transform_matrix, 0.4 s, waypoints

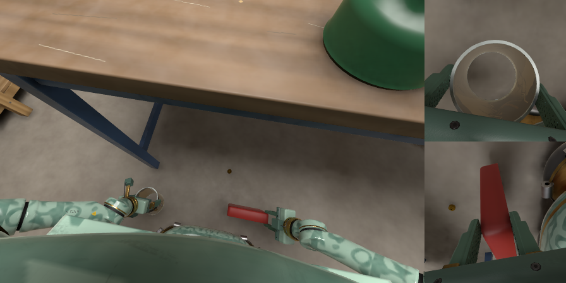R 287 -226 260, 9 35 -93, -100 -1 -10, 39. L 271 298 242, 21 -7 -98, -1 -100 7, 103. Base. Head 10 69. Camera 298 10 1008, 36 6 -93, 17 -99 0
right matrix: 0.039 -0.995 0.089 0.287 -0.936 -0.006 0.351 -0.226 -0.349 -0.098 -0.932 0.260; gripper: 0.039
left matrix: 0.978 -0.006 0.208 0.271 0.009 -0.998 -0.069 0.298 0.208 0.070 -0.976 0.242; gripper: 0.103
base: 0.000 0.000 0.000
head: 0.173 1.200

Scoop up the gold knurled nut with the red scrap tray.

right matrix: 0.045 -0.989 0.140 0.345 -0.939 0.006 0.344 -0.208 -0.341 -0.147 -0.928 0.251; gripper: 0.026
left gripper: 0.094
head: 0.172 1.197
